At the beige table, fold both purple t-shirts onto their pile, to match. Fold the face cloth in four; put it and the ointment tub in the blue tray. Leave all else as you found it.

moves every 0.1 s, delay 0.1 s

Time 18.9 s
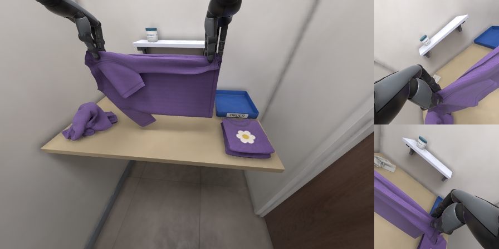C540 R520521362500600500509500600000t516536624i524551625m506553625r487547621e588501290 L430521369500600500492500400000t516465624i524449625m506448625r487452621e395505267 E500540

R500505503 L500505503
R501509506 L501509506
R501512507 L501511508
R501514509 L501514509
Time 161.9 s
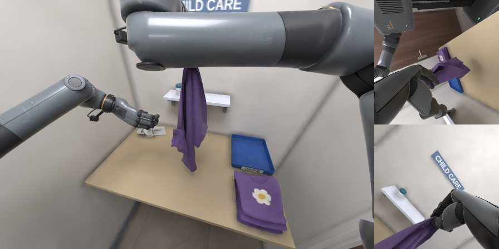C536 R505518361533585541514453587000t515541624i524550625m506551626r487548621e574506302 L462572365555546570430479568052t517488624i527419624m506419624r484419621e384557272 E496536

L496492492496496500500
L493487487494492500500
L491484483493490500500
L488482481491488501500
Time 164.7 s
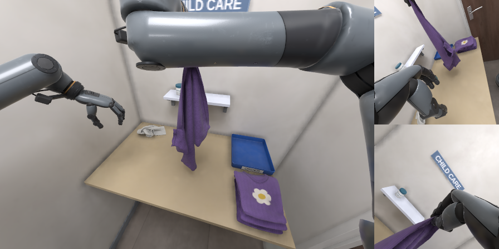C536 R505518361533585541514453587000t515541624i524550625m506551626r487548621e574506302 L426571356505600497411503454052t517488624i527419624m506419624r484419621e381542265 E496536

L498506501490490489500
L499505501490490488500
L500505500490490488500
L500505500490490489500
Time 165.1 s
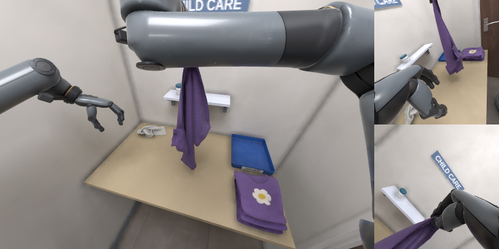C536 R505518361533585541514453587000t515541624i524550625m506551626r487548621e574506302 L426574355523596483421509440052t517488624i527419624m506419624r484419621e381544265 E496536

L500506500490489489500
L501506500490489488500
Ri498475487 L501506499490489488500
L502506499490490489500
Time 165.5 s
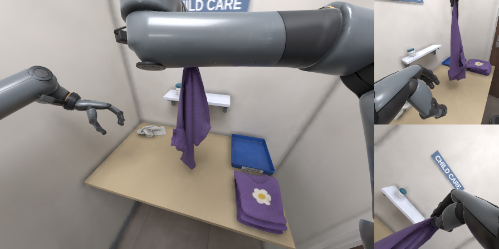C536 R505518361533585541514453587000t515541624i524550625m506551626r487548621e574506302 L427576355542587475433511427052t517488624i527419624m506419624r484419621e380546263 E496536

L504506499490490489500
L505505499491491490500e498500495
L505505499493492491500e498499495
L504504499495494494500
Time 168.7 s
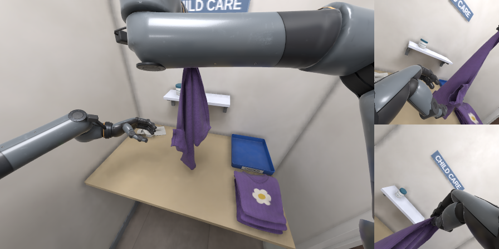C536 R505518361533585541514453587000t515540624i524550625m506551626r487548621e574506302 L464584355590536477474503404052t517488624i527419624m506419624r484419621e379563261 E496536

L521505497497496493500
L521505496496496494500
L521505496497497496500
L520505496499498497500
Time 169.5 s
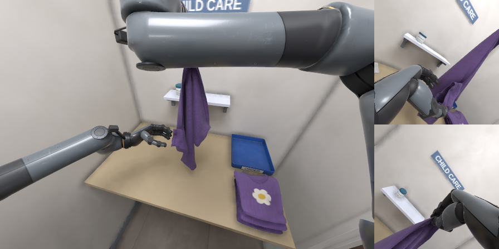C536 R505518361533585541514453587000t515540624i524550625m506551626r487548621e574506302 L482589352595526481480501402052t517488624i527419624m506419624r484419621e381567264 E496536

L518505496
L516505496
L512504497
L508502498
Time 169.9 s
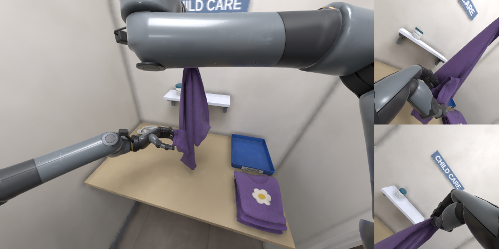C536 R505518361533585541514453587000t515540624i524550625m506551626r487548621e574506302 L489591350595526481480501402052t517488624i527419624m506419624r484419621e382566267 E496536

hold
L501500499
hold
hold
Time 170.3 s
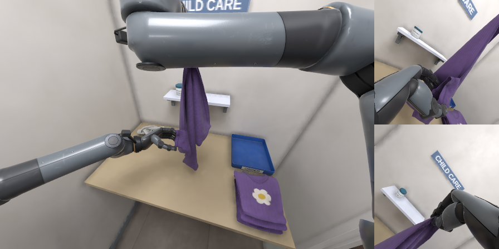C536 R505518361533585541514453587000t515540624i524550625m506551626r487548621e574506302 L490591350595526481480501402052t517488624i527419624m506419624r484419621e382566268 E496536

hold
hold
hold
hold
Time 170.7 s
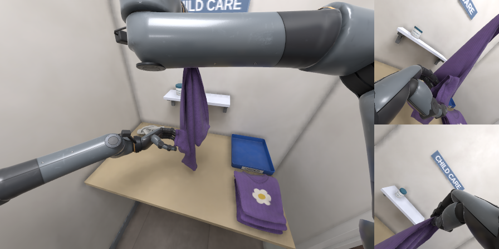C536 R505518361533585541514453587000t515540624i524550625m506551626r487548621e574506302 L490591350595526481480501402052t517488624i527419624m506419624r484419621e382566268 E496536

hold
hold
hold
hold
hold
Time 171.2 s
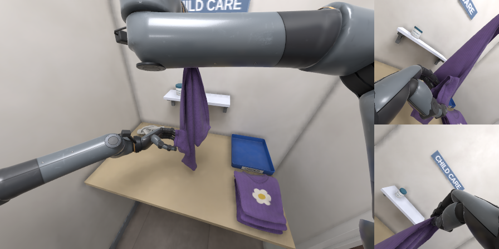C536 R505518361533585541514453587000t515540624i524550625m506551626r487548621e574506302 L490591350595526481480501402052t517488624i527419624m506419624r484419621e382566268 E496536

hold
hold
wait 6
Lt500497500i500503500m500503500r500503500
Lt500495500i499505500m500505500r500505500
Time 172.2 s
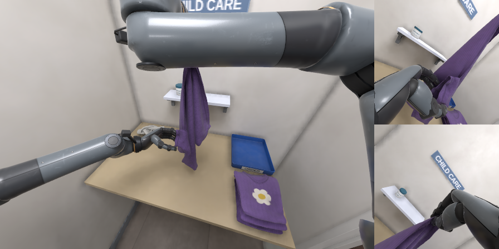C536 R505518361533585541514453587000t515540624i524550625m506551626r487548621e574506302 L490591350595526481480501402052t517488624i527419624m506419624r484419621e382566268 E496536

Lt500495500m500505500
Lt500496500i500505500m500505500r500505500
Lt500496500i500504500m500505500r500505500
Lt500496500i500504500m500505500r500505500
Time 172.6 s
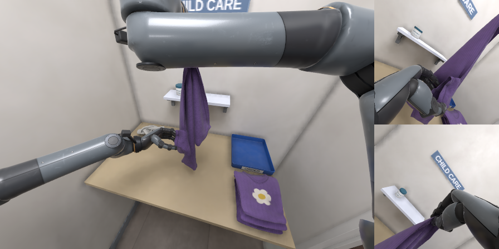C536 R505518361533585541514453587000t515540624i524550625m506551626r487548621e574506302 L490591350595526481480501402040t517482624i526425624m506426624r485425621e382566268 E496536

Lt500496500i500504500m500505500r500505500
Lt500496500m500505500r500505500
Lt500496500i500504500m500505500r500505500
Lt500496500m500505500r500505500
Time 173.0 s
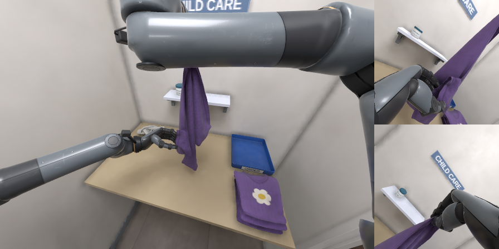C536 R505518361533585541514453587000t515540624i524550625m506551626r487548621e574506302 L490591350595526481480501402030t517477624i526429624m506432625r486432621e382566268 E496536

Lt500495500i500503500m500505500r500505500
Lt500495500i500503500m500505500r500505500
Lt500495500i500503501m500505500r500505500
Lt500495500i500503501m500505500r500505500
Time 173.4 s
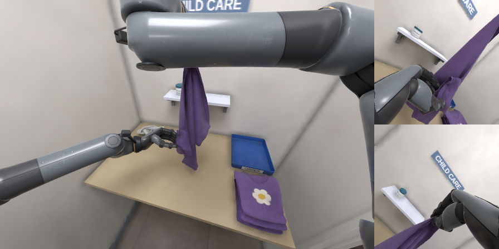C536 R505518361533585541514453587000t515540624i524550625m506551626r487548621e574506302 L490591350595526481480501402019t517472624i525433624m506438625r486438621e382566268 E496536

Lt500495500i500505500m500505500r500505500
Lt500495500i499507500m500505500r500505500
Lt500495500i499506500m500505500r500505500
Lt500495500i499506500m500505500r500505500
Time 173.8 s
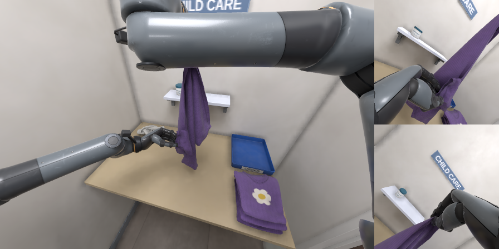C536 R505518361533585541514453587000t515540624i524550625m506551626r487548621e574506302 L490591350595526481480501402007t517466624i525440625m506445625r487444621e382566268 E496536

Lt500495500i499507500m500505500r500505500
Lt500495500i499507500m500506500r500505500
Lt500494500i499507499r500504500
Lt500493499i499507498
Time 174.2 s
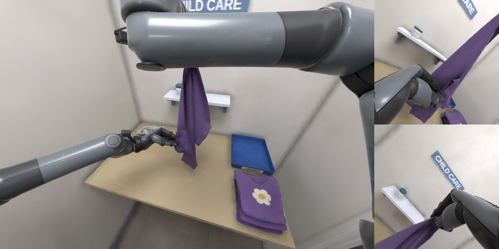C536 R505518361533585541514453587000t515540624i524550625m506551626r487548621e574506302 L490591350595526481480501402000t517463625i524446626m506450626r487451621e382566268 E496536

Lt501488496i499509497m500505497
Lt503472489i499518493m500509495
Lt506459478i498526487m500513492
Lt507456475i498527486m500514492
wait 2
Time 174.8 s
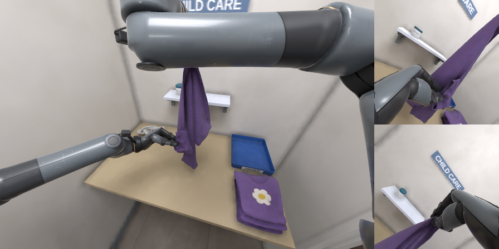C536 R505518361533585541514453587000t515540624i524550625m506551626r487548621e574506302 L490591350595526481480501402000t516461625i524447626m506451625r487452621e382566268 E496536

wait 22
L496499501500500501500
R502500499500500501500e502495495 L492498503501500503500
R503500497500500502500e505493492 L486496506503500505500
R504500496500500502500e506494493 L482494507504500507500
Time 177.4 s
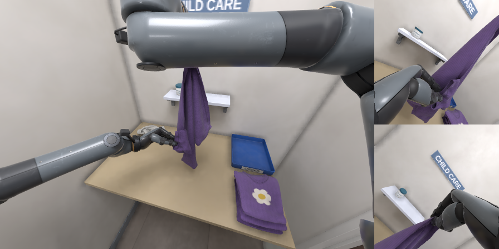C536 R505518360532585541514453587000t515540624i524550625m506551626r487548621e575504300 L487590351594529481480501402000t516461624i524447626m506451625r487452621e382564267 E496536

R505501496500500502500e507495493 L478491508505500508500
R505502496500499503500e509496493 L476489510505499508500
R505503496500499503500e510497493 L476488510505500509500
R507503496501500503500e509497493 L477487509506500509500
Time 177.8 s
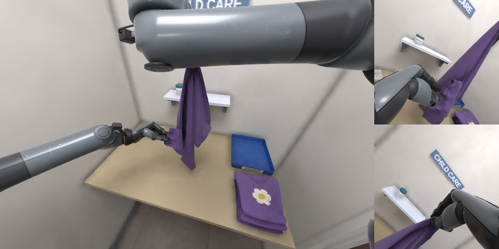C536 R507518359529586541515453587000t515540624i524550625m506551626r487548621e578503298 L479588354591539484481505402000t516461624i524447626m506451625r487452621e380560265 E496536

R507503496501500503500e509499494 L478487509506500509500
R506503496500500503500 L480486508505500509500
R506504496500500502500 L481485508505500510500e499483497
R507504496500499502500 L482484507506499510500
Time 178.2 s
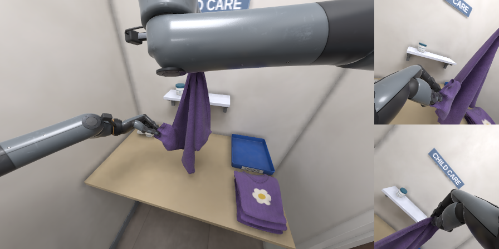C536 R509520358525587542517453587000t515540624i524550625m506551626r487548621e582502296 L469582358584552488479510403000t516461624i524447626m506451625r487452621e379554263 E496536

R507505496500499503500 L483483507506499510500
R508505495499500503500 L484482506506499510500
R508506495499501502500 L484480506507499511500
R508506496499501502500 L484478506507498511500
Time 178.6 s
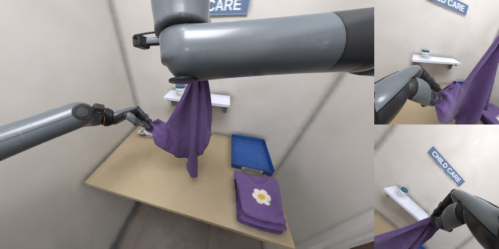C536 R513523356521588542519454587000t515540624i524550625m506551626r487548621e587504295 L460575362574567495479516404000t516461624i524447626m506451625r487452621e379546260 E496536

R507508496499500502500 L485476506506498511500
R508508495499500503500 L486474505506498511500
R509509495499501503500 L488474504507498511500
R509508495499501502500 L490473504507498511500
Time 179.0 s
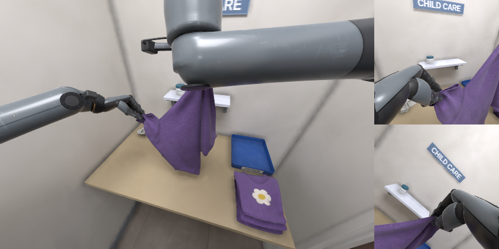C536 R515526354519589541520456587000t515540624i524550625m506551626r487548621e591506294 L454566364563577502478521405000t516461624i524447626m506451625r487452621e379542259 E496536

R508508496499500502500 L493473503507499511500
R507508496499500502500 L496474502507498511500
R506509496499500502500 L499474501506497512500
R506508496499500502500 L501474500506496512500
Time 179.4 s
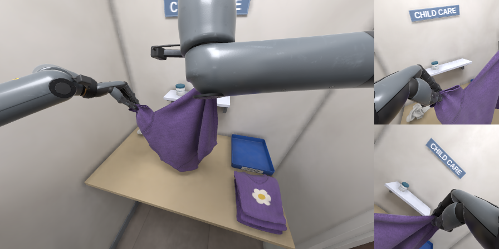C536 R519530352516590539522458588000t515540624i524550625m506551626r487548621e595508292 L450555366550586512477527407000t516461624i524447626m506452625r487452621e380539259 E496536

R506507496499500502500 L503474500506496512500
R506507496499500502500 L503474500506496512500
R505508496499500502500 L504473499506496512500e505490506
R505508496499499501500 L504473499507495512500
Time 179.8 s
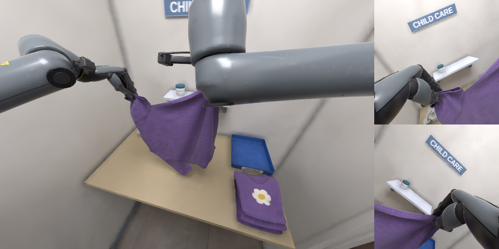C536 R521534350513592538523460589000t515540624i524550625m506551626r487548621e599510290 L450543367530592524477531408000t516460624i524447626m506452625r487452621e382534262 E496536

R505508497499499501500 L505472499507495512500
R504508497499500502500 L506473499506496512500
R504507497499500502500 L506476499505496511500
R503506497 L506480499505496509500
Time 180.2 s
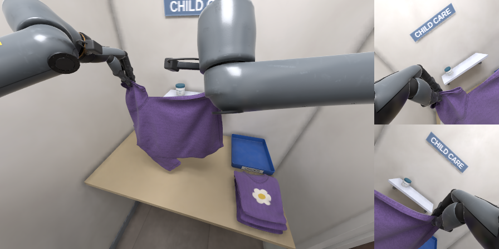C536 R523537349511592537524462589000t515540624i524550625m506551626r487548621e602512289 L451531367511594533477535409000t516460624i524447626m506452625r487452621e385530267 E496536

R502505498499500501500 L505484499504497507500
R502503499 L504489498502499505500
R501501499 L502494499501500503500
Lt507458476
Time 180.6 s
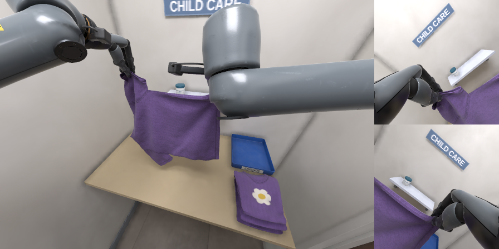C536 R524539348510593536524463590000t515540624i524550625m506551626r487548621e603512288 L453525366502593538477537410000t516460624i524447626m506452625r487452621e386529270 E496536

hold
hold
hold
hold
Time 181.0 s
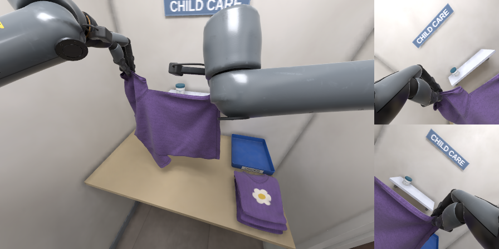C536 R524539348510593536524463590000t515540624i524550625m506551626r487548621e603512288 L453524366501592538477537410000t516460624i524447626m506452625r487452621e387529270 E496536

hold
hold
hold
hold
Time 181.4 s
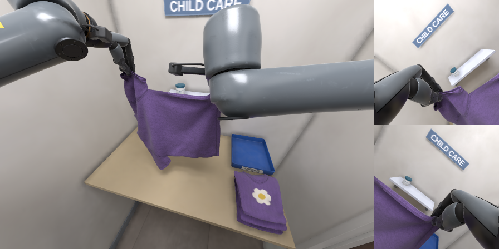C536 R524539348510593536524463590000t515540624i524550625m506551626r487548621e603512288 L453524366501592538477537410000t516460624i524447626m506452625r487452621e387529270 E496536

hold
hold
hold
hold
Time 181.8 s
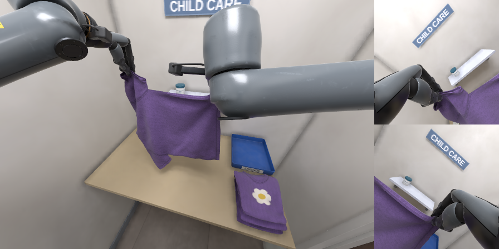C536 R524539348510593536524463590000t515540624i524550625m506551626r487548621e603512288 L453524366501592538477537410000t516460624i524447626m506452625r487452621e387529270 E496536

hold
hold
hold
hold
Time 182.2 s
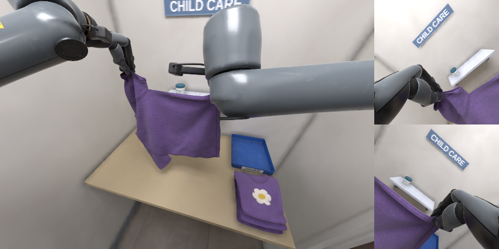C536 R524539348510593536524463590000t515540624i524550625m506551626r487548621e603512288 L453524366501592538477537410000t516460624i524447626m506452625r487452621e387529270 E496536

hold
hold
hold
hold
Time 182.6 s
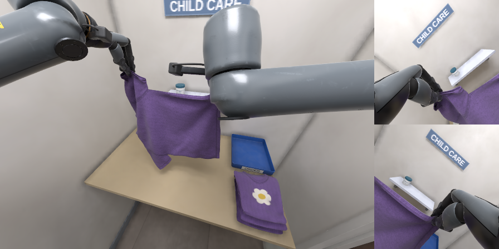C536 R524539348510593536524463590000t515540624i524550625m506551626r487548621e603512288 L453524366501592538477537410000t516460624i524447626m506452625r487452621e387529270 E496536

hold
R504500502e503499496 L504500502
R509501505e507501493 L508501505
R515503509499499500500 L513503509
R519505512 L517504513499500500500
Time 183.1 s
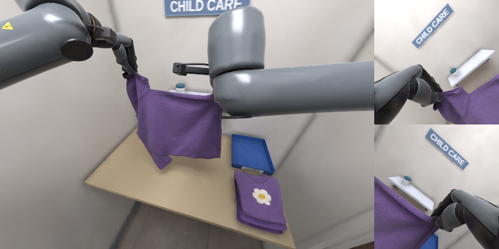C536 R528539350510593536523463590000t515540624i524550625m506551626r487548621e606513286 L456525369501592538477537410000t516460624i524447626m506452625r487452621e389529274 E496536

R522507515499500501500 L520506516
R523509517499500501500 L521507517499500500500
R522510518 L520509518
R519510517499500500500 L517510518
